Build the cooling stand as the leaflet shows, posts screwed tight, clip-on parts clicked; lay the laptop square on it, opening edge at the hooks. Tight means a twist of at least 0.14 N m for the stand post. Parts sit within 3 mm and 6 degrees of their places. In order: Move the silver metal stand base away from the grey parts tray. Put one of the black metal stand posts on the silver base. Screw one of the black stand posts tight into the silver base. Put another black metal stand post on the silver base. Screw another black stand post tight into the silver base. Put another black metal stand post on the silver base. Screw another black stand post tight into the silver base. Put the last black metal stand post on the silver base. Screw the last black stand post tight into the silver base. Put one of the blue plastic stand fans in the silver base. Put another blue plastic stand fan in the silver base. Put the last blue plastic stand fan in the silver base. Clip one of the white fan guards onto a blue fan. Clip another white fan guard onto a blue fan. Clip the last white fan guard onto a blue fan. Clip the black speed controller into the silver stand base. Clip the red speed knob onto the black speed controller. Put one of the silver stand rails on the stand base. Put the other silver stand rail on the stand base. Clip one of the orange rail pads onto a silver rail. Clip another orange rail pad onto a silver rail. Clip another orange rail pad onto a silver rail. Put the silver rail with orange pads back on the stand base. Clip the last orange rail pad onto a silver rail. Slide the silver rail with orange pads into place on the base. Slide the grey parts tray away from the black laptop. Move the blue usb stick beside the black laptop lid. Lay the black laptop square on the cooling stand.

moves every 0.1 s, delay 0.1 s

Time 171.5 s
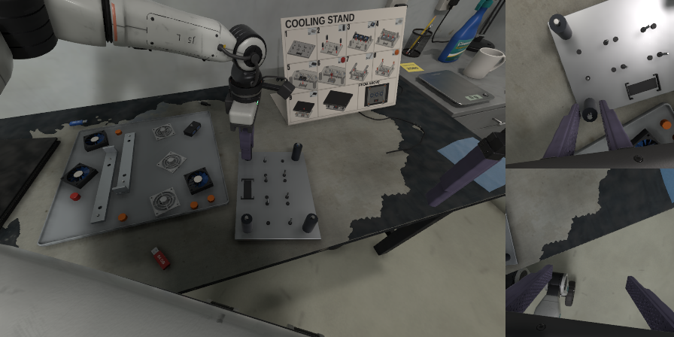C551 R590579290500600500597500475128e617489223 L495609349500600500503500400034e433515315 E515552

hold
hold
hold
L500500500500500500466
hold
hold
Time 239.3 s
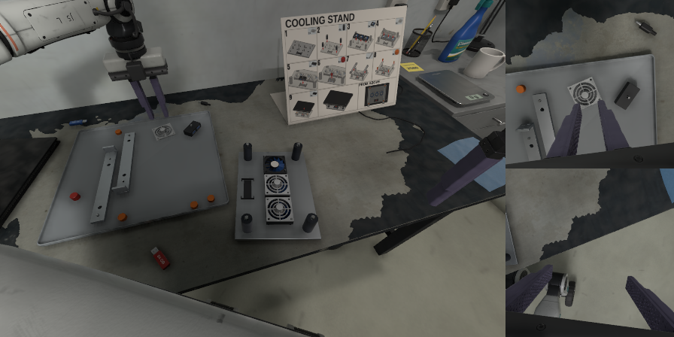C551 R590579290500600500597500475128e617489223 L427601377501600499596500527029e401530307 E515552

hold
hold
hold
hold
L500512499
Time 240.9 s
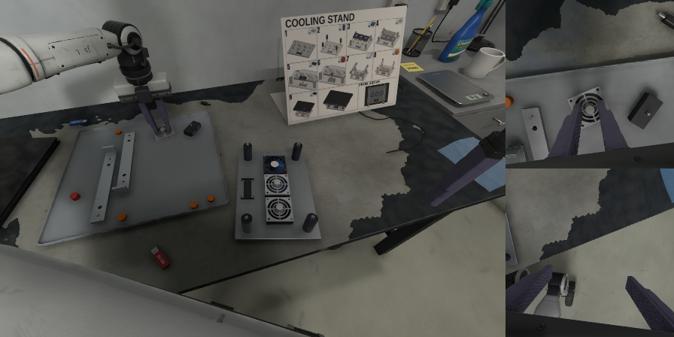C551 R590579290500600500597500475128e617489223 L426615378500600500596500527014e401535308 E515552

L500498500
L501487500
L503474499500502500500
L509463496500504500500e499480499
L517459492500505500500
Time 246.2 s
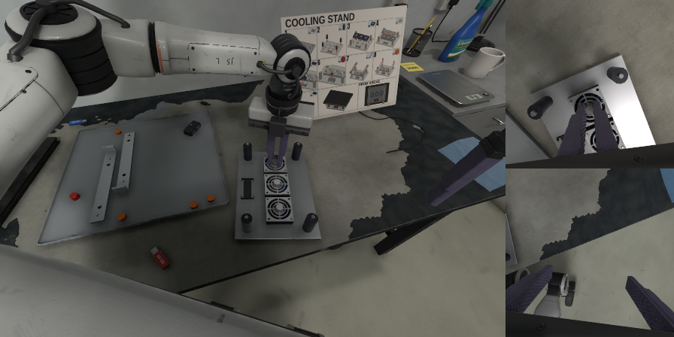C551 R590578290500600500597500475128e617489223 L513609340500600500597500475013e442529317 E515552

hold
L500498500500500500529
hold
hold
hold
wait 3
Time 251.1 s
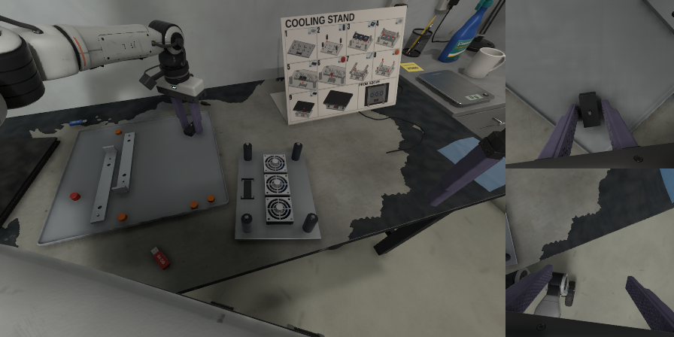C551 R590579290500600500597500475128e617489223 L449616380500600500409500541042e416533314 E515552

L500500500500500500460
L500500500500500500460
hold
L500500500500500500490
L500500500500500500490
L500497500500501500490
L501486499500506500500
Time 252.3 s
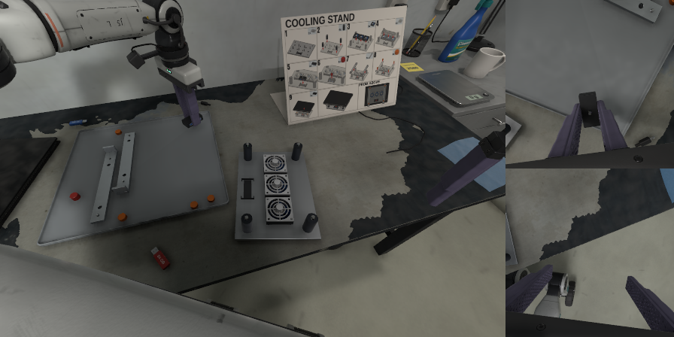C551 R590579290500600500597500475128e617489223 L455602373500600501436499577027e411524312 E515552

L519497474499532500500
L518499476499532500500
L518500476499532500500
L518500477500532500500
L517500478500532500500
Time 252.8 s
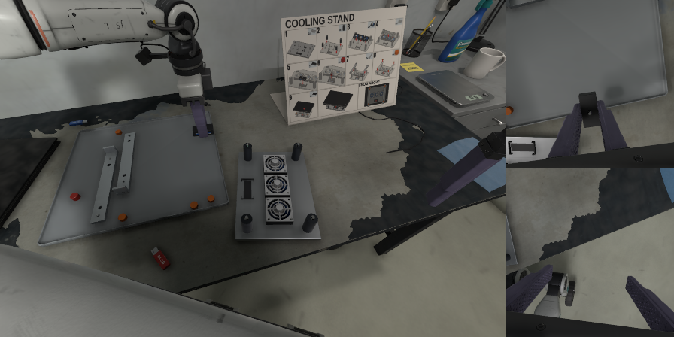C551 R590579290500600500597500475128e617489223 L466601359500600501494499600027e409523310 E515552

L517500477499531500500
L516500477499531500500
L516500478499532500500
L517500478499532500500e504497501
L518500477499532500500e505495501
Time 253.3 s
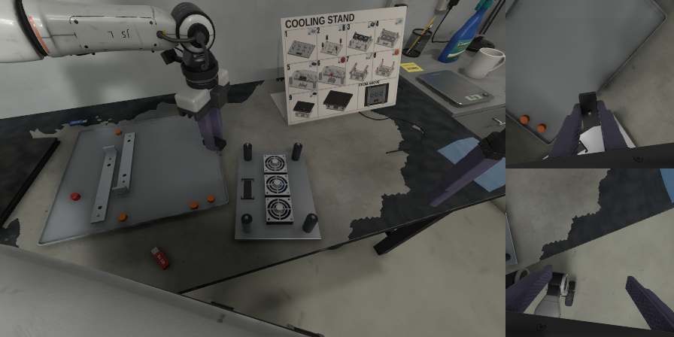C551 R590579290500600500597500475128e617489223 L475601346500600500553500584027e410523311 E515552

L518500476499532499500
L518500475500532499500
L519500474500532500500
L521500473499532500500
L523500470499531500500
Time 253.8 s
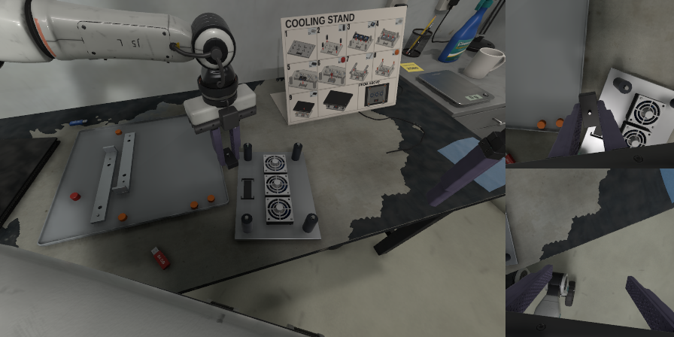C551 R590579290500600500597500475128e617489223 L486601332500600500593500537027e414522312 E515552

L523501469500529500500
L517506477500523500500
L511512486499515500500
L506514494499507500500
L502513500
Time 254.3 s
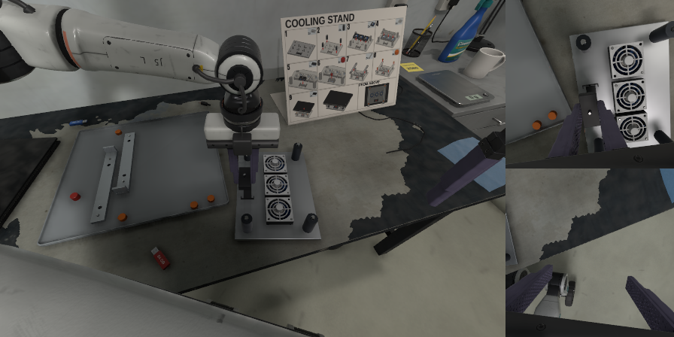C551 R590579290500600500597500475128e617489223 L494605321499600499600501500027e421525315 E515552

L500507502
L500502500
L500500500
Le501497500
hold
hold
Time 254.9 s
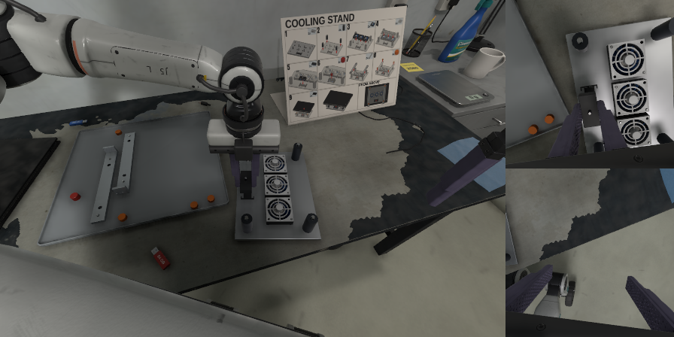C551 R590579290500600500597500475128e617489223 L494608322500600499600500500027e421525315 E515552

L501505501
L502510501501500499500
L502512501
L501510501
L501506501
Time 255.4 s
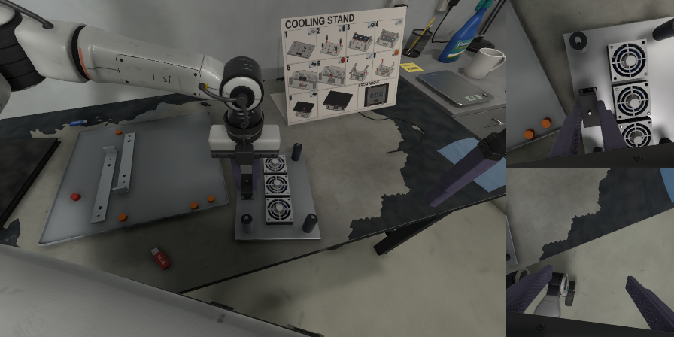C551 R590579290500600500597500475128e617489223 L495612322500600500600500500027e422528315 E515552

hold
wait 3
L500501500
L500504500
L500507500
L500508500
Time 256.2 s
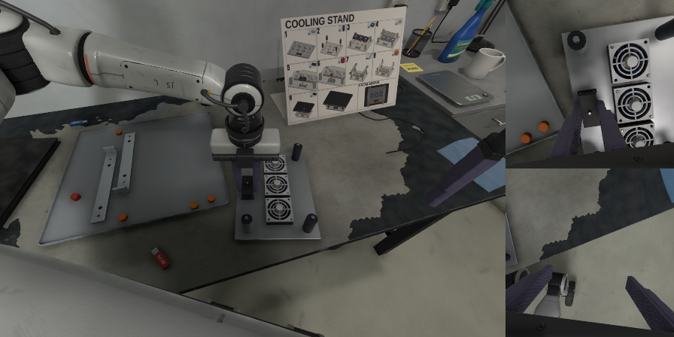C551 R590579290500600500597500475128e617489223 L495614323500600500600500500027e422529315 E515552

L499508500
L499512500
L499515500
hold
hold
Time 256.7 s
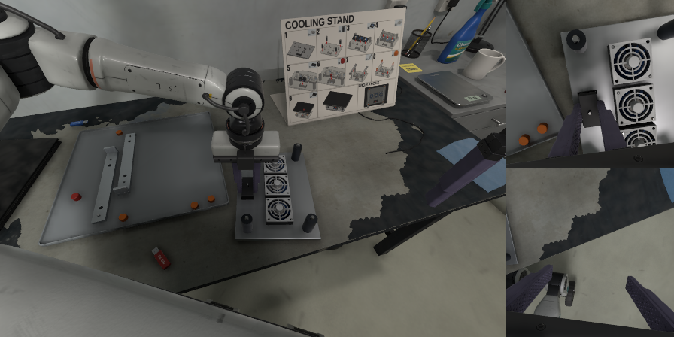C551 R590579290500600500597500475128e617489224 L495615323500600500600500500027e422529316 E515552

L499511500
L500506500
L500502500
L500498500
hold
L500497500
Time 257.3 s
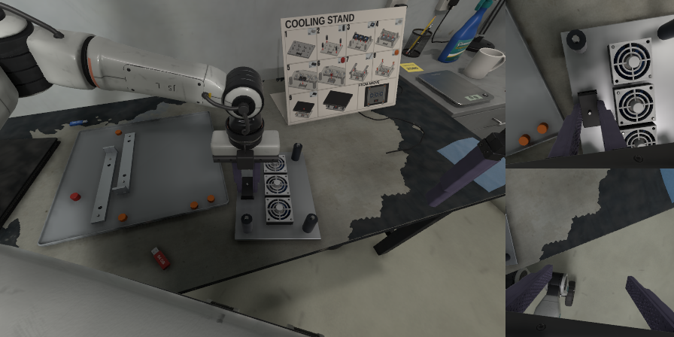C551 R590579290500600500597500475128e617489223 L495615323500600500600500500027e422529315 E515552

hold
hold
L500497500500500500510
hold
hold
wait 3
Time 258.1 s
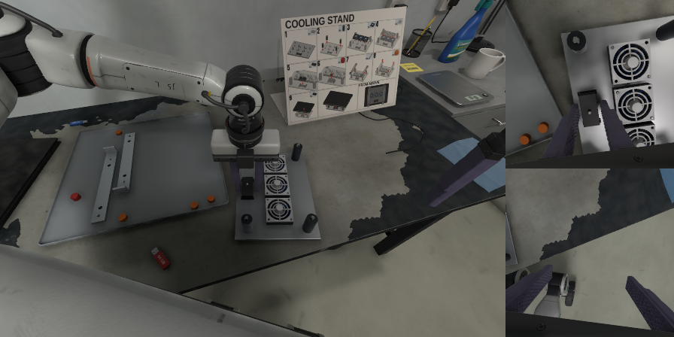C551 R590579290500600500597500475128e617489223 L495614323500600500600500500037e422529315 E515552

L498494500
L496481500
L487473501500499500500
L470474502e471485489
L456482504500499500500
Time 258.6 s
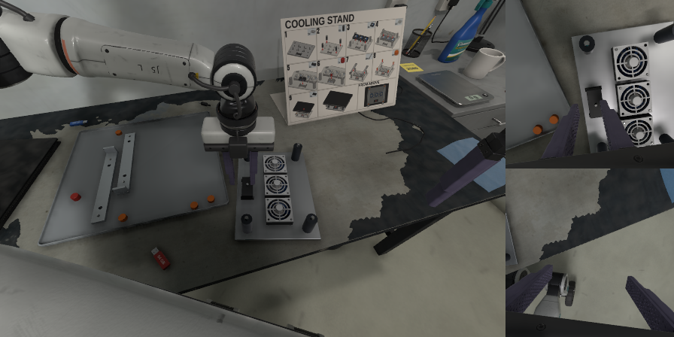C551 R590579290500600500597500475128e617489223 L488604323501600500600499501037e414523312 E515552

L450493505500498500500
L448499505
L447501505499498501500
L447500504499497501500
L448500504500497501500e463504469
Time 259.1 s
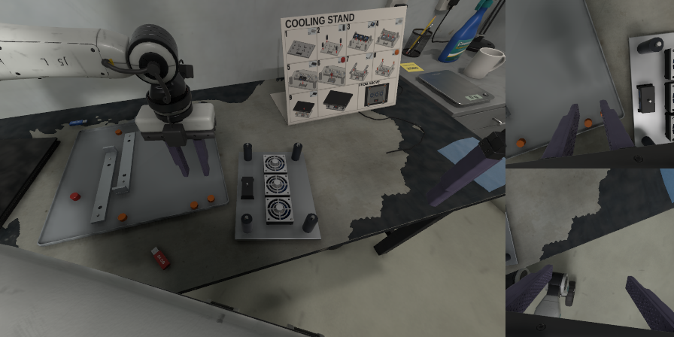C551 R590579290500600500597500475128e617489223 L459601326501600500600499505037e389526298 E515552

L448500502500498501500e466505467
L448500500500498501500e468510465
L447500499500498501500e471510463
L447501497500498501500
L448500495500497501500
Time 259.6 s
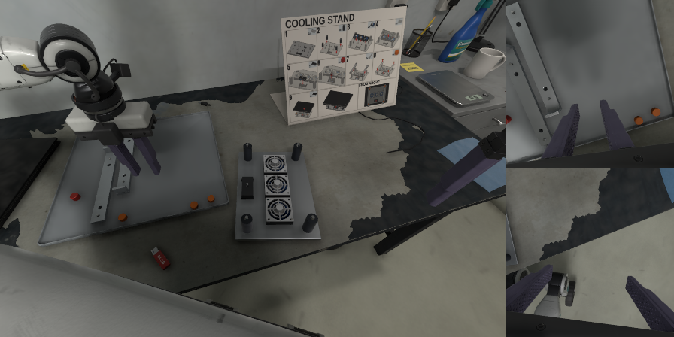C551 R590579290500600500597500475128e617489223 L429602325501600500600499509037e371531277 E515552

L448500493
L448500491500498501500
L448500490500498501500
L449500489499498501500
L450500488499498501500e494514466
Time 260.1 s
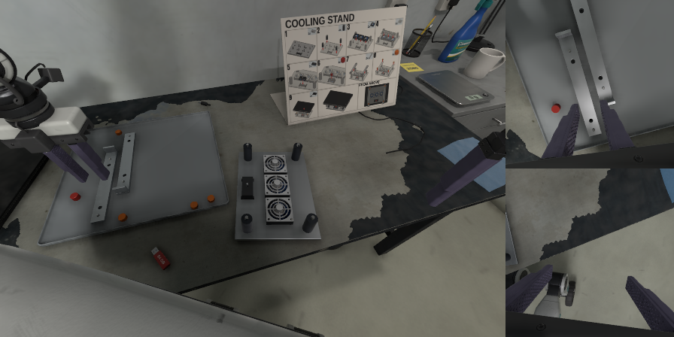C551 R590579290500600500597500475128e617489223 L400601320501600500599499513037e363538255 E515552

L459503490
L474510494500499501500
L487511497
hold
hold
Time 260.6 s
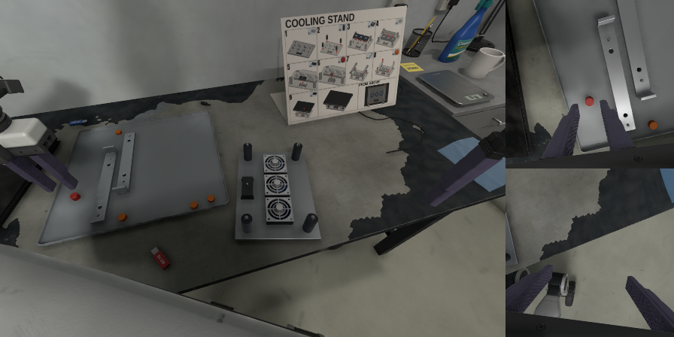C551 R590579290500600500597500475128e617489223 L387605317500600500599500515037e362541246 E515552

hold
hold
L500512500500500500495
L500524500
L499526500
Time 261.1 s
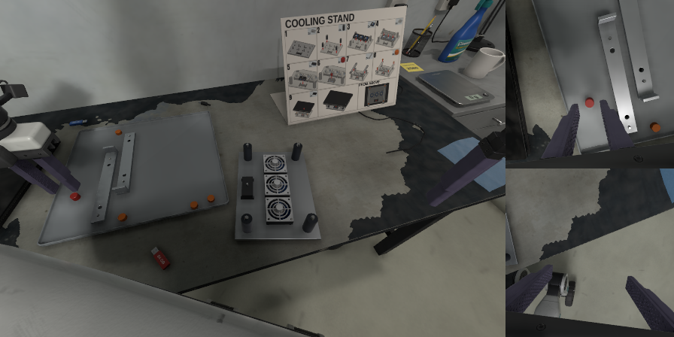C551 R590579290500600500597500475128e617489223 L388610317500600500599500515037e362541247 E515552

L500521500
L500513500
L500504500
hold
hold
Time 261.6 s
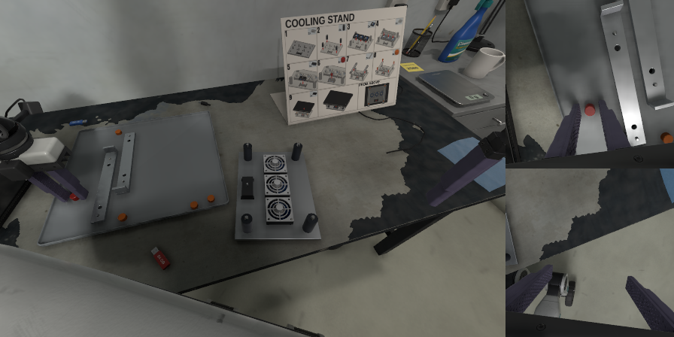C551 R590579290500600500597500475128e617489223 L387616317500600500599500515032e362540247 E515552

hold
hold
L500500500500500500468
hold
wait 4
L501492500
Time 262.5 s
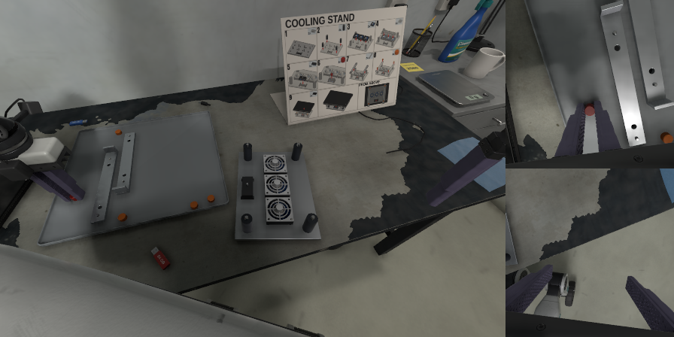C551 R590579290500600500597500475128e617489223 L387616317500600500599500515016e362541247 E515552

L502478501
L509467502500499500500
L520461505
L533465508500499500500
L544478510499499500500
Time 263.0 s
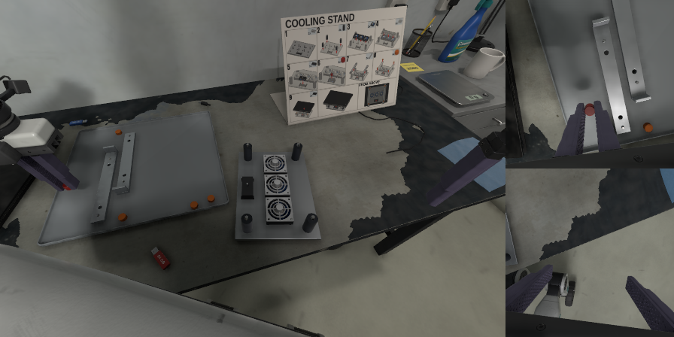C551 R590579290500600500597500475128e617489223 L394601319500600501599500516016e362539252 E515552

L550489512499498500500
L553496512
L553500510500499499500
L553501509500498499500e518485539
L554500507e521483539
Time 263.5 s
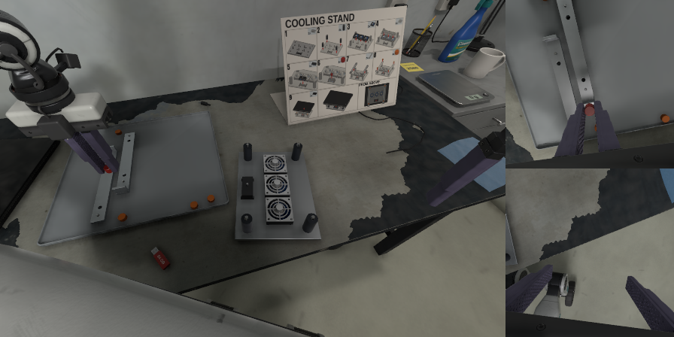C551 R590579290500600500597500475128e617489223 L422596325499600499598501519016e370531275 E515552

L555499504501498499500e525484538
L554500502e529486537
L554500500500498499500
L554500498
L554501496500499499500
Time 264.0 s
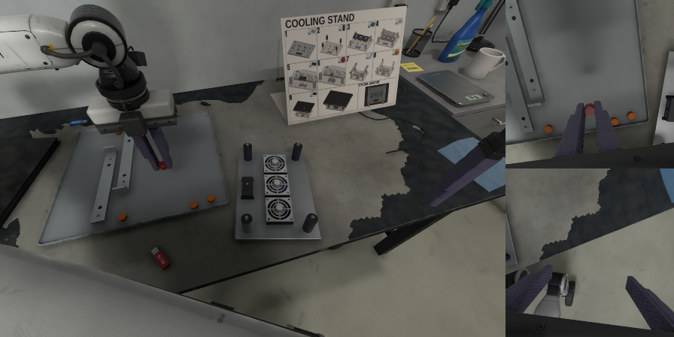C551 R590579290500600500597500475128e617489223 L453596326499600500597501523016e387523297 E515552

L554500494500499499500
L554500494500498499500e543491526
L553500494e544490522
L553500494
L544503495501499499500
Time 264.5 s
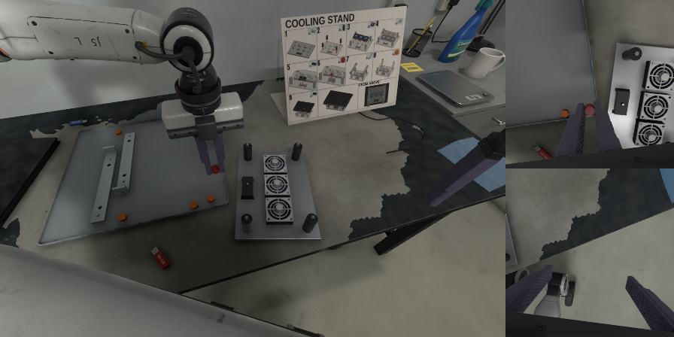C551 R590579290500600500597500475128e617489223 L483596323499600499597501525016e413519311 E515552

L528508496
L514512499500500499500
L506514501
L502511501
hold
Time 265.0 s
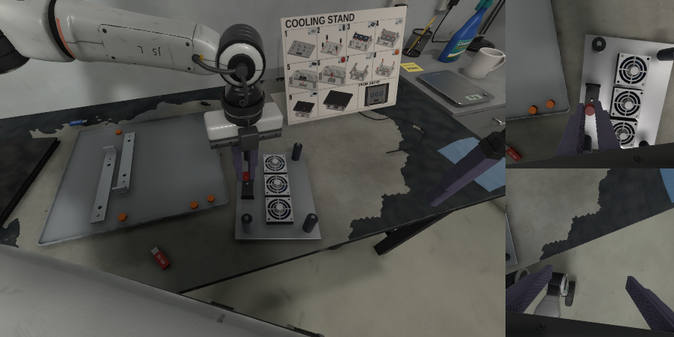C551 R590579290500600500597500475128e617489223 L494602322499600500597501526016e421522314 E515552

hold
hold
L500505502
L501510503
L501512502
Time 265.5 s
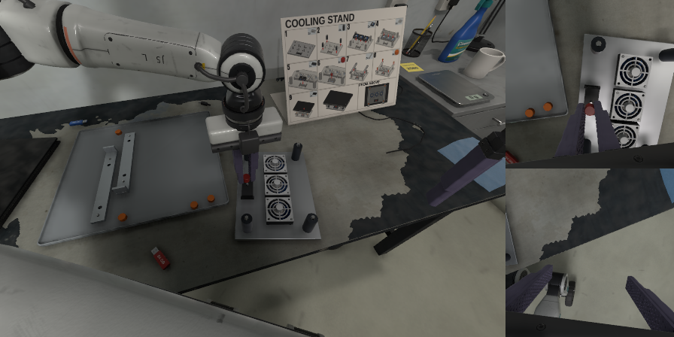C551 R590579290500600500597500475128e617489223 L494605323500600500597500526016e421523315 E515552

L501511502
hold
hold
L500500500
hold
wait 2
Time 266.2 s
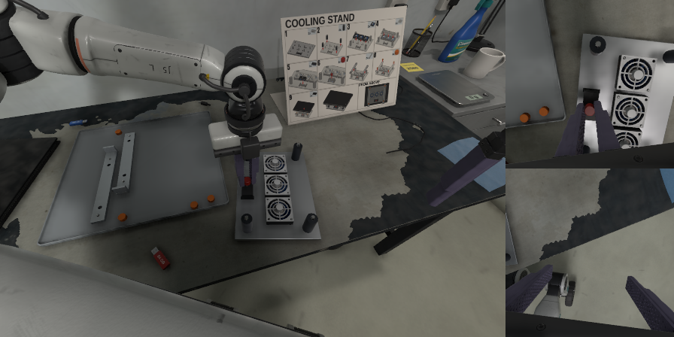C551 R590579290500600500597500475128e617489223 L495608323500600500597500526016e422525315 E515552

L501502499
L501505499
L500508500
L500509500
L500509500
L500511500
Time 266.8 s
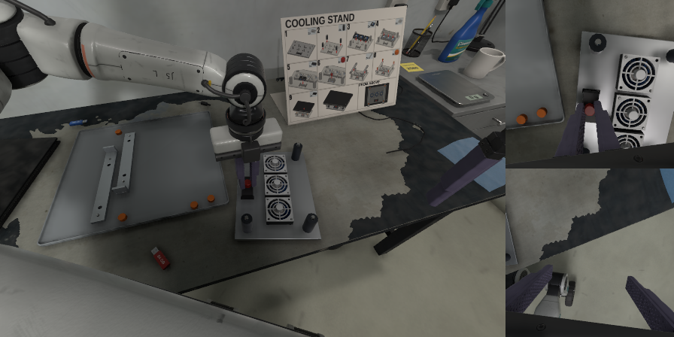C551 R590579290500600500597500475128e617489223 L495610323500600500597500526016e422526315 E515552

L499514500
L500514500
hold
hold
L500510500
L500506500
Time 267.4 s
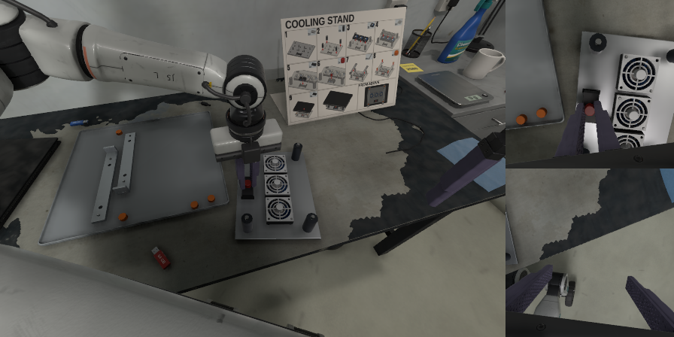C551 R590579290500600500597500475128e617489224 L495610323499600500597500526016e422526316 E515552

L500502500
L500499500
L500498500
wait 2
L500498500500500500520
hold
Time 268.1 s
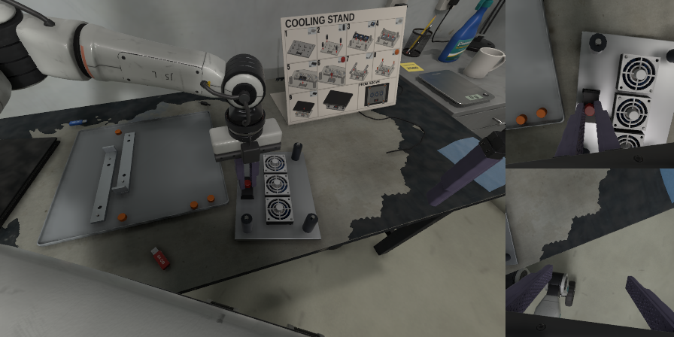C551 R590579290500600500597500475128e617489223 L495610323500600500597500526016e422526315 E515552

hold
hold
hold
hold
L498494501
L495482501
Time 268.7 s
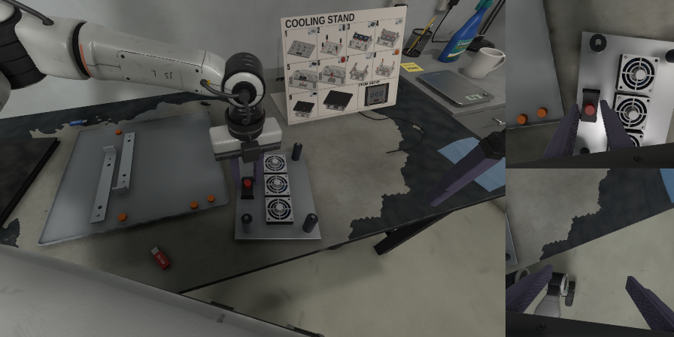C551 R590579290500600500597500475128e617489223 L495609323500600500597500526036e422526315 E515552

L484479501e484488494
L466485501e466489488
L454493502
L450498503
L450500504
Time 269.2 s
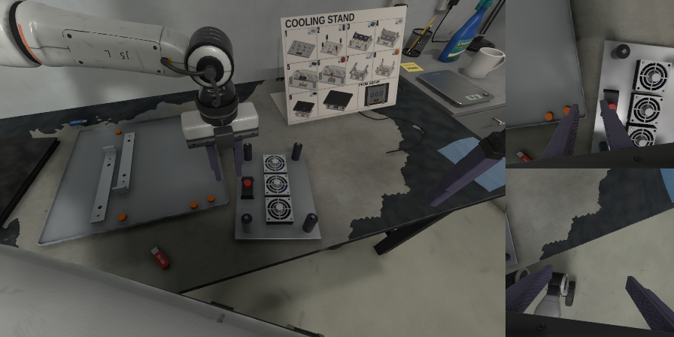C551 R590579290500600500597500475128e617489223 L478601324500600500597500526036e403522308 E515552

L450500503
L450500503
L450500503
L450500503e466506468
L450500503e470505467
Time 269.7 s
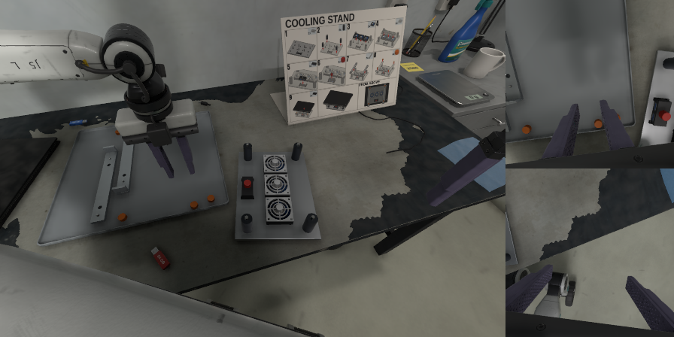C551 R590579290500600500597500475128e617489223 L450601326500600500597500526036e381527291 E515552

L450500504
L450500504
L450500503
L449500503
L450500504
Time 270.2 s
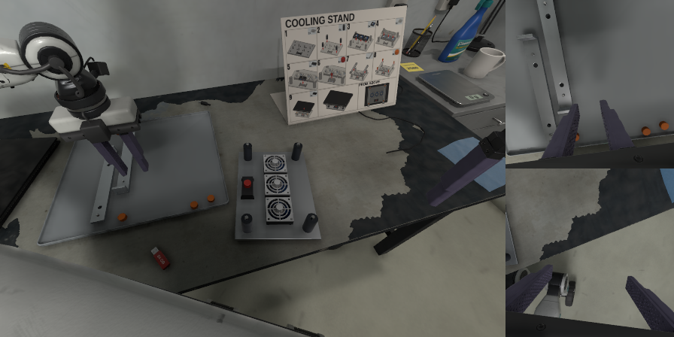C551 R590579290500600500597500475128e617489223 L422601327501600500597499526036e368532272 E515552

L452501503500501501500
L461504502
L476510502
L489511501
L496506500
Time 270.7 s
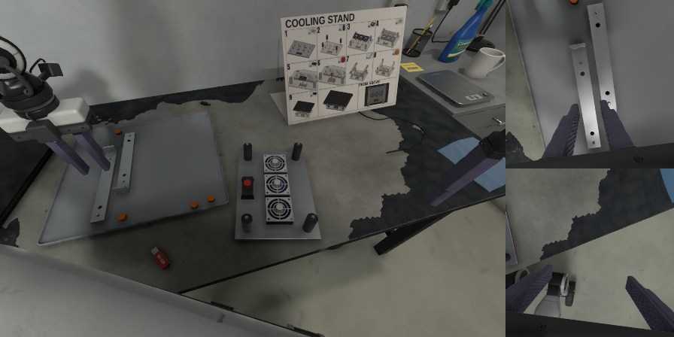C551 R590579290500600500597500475128e617489223 L402604328500600500597500525036e365536263 E515552

hold
hold
L501512500
L501524500500499500500
L500526500
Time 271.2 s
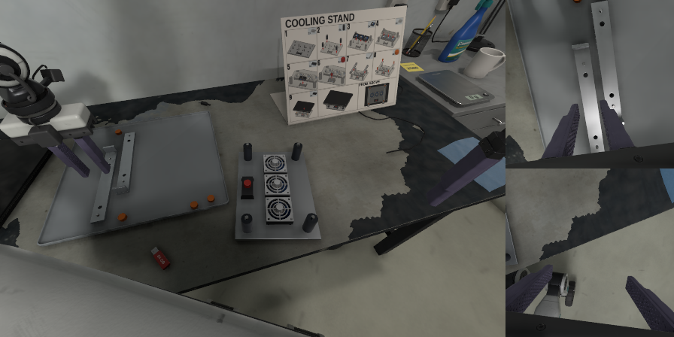C551 R590579290500600500597500475128e617489223 L402609329500600500597500525036e365536264 E515552

L500521500
L500512500
hold
hold
hold
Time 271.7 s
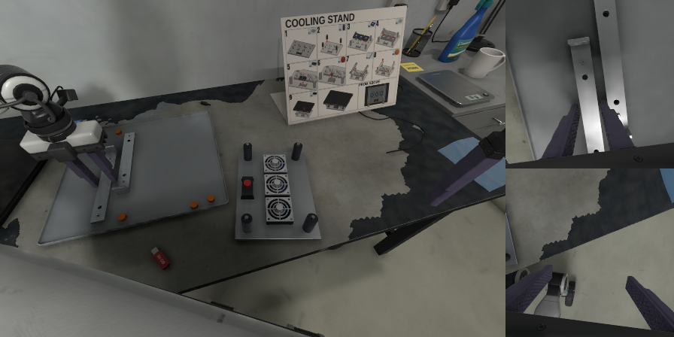C551 R590579290500600500597500475128e617489223 L401616328500600500597500526036e365536264 E515552

L501500500501500500463
hold
L500500500
hold
hold
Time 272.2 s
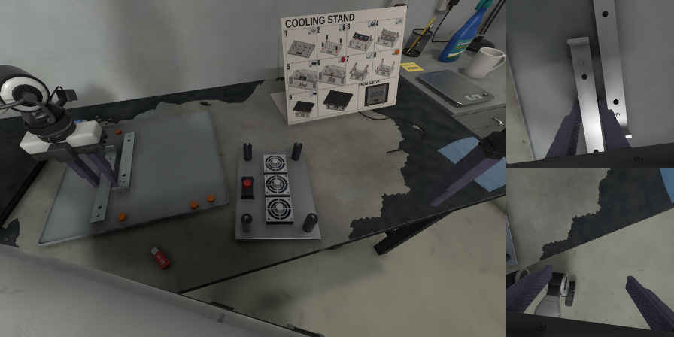C551 R590579290500600500597500475128e617489223 L402616328500600501597500526029e365536264 E515552

hold
L500492500499499500500
L501479500499497500500
L507466501500494500500
L515457500500491500500
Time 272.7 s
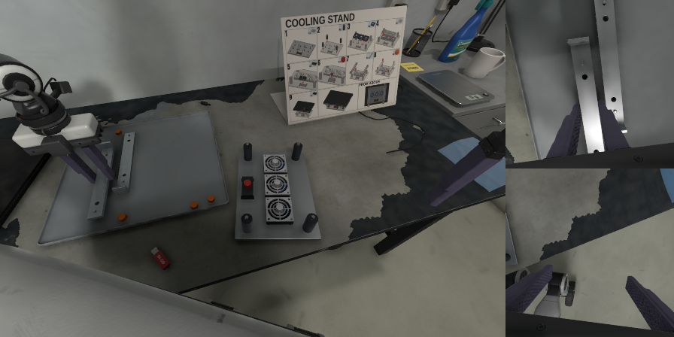C551 R590579290500600500597500475128e617489223 L403608329500600500595500531029e365536264 E515552

L526458500500488500500
L537466501500487500500
L545477501500486500500e513485528
L550488501500484500500e516483531
L552495500500482499500e520485533
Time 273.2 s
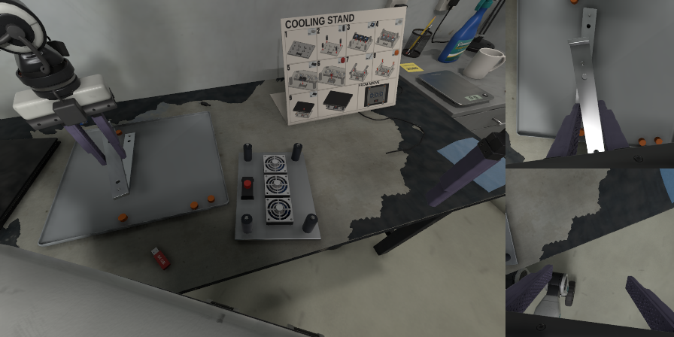C551 R590579290500600500597500475128e617489223 L424592329499600501584501555029e371530277 E515552

L552499500500482499500e523486533
L553500498500482499500e526486533
L553500494500481499500e528487531
L552500489500480499500
L551499486500481499500
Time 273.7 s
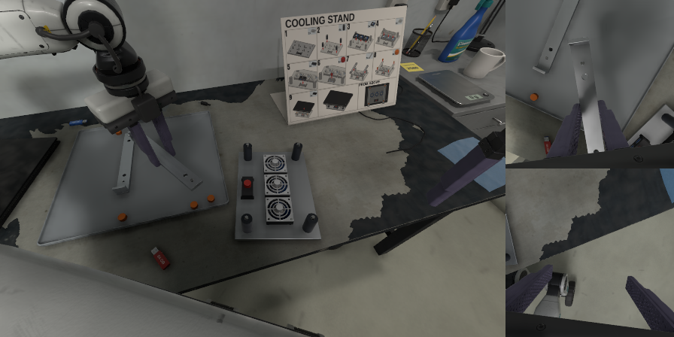C551 R590579290500600500597500475128e617489223 L453591326499600500558501581029e386521295 E515552

L550499483500481499500
L549500480500481499500
L547500477500482499500e537488520
L546500475500483499500e540487518
L545499473500483499500e541490516
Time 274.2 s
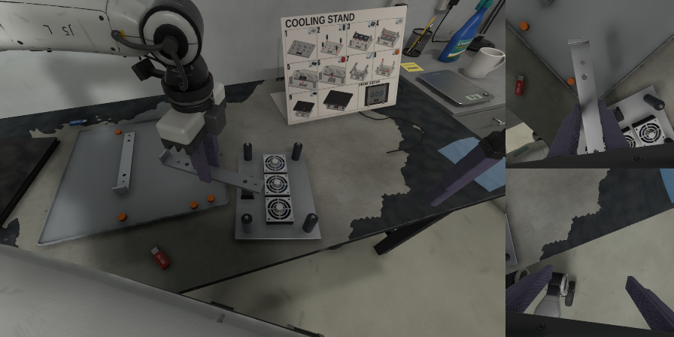C551 R590579290500600500597500475128e617489223 L480592315499600500527500596029e407515308 E515552

L544500471500484499500e543490513
L543500470500486499500e544490510
L542499470500488499500e545491507
L536499473499491499500
L525499479499494499500
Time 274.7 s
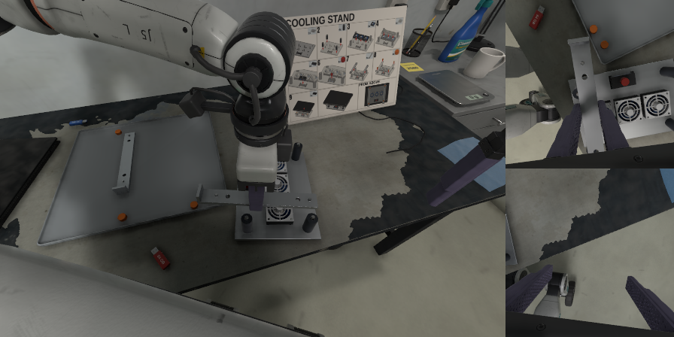C551 R590579290500600500597500475128e617489223 L504592299499600500502500600029e431510313 E515552

L515503488500496499500
L508508497
L503509501
hold
hold
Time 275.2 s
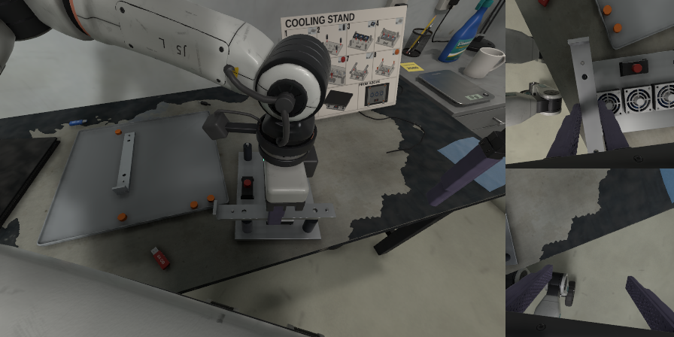C551 R590579290500600500597500475128e617489223 L508595296500600500498500600029e437511314 E515552

hold
L500505501
L501510501
L502512502
L502510502500501500500
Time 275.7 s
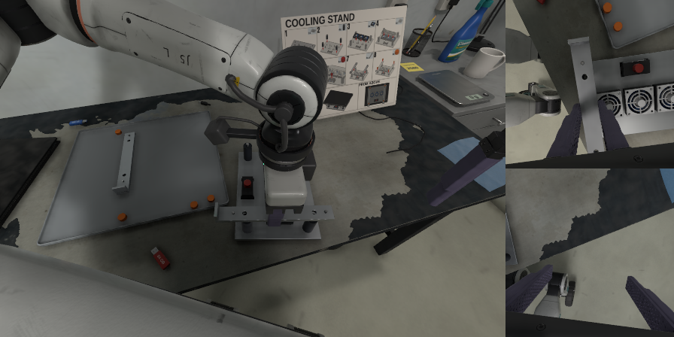C551 R590579290500600500597500475128e617489223 L509598297500600500498500600029e437513314 E515552

L501505501
L500501500
hold
hold
L500502500
L500505500
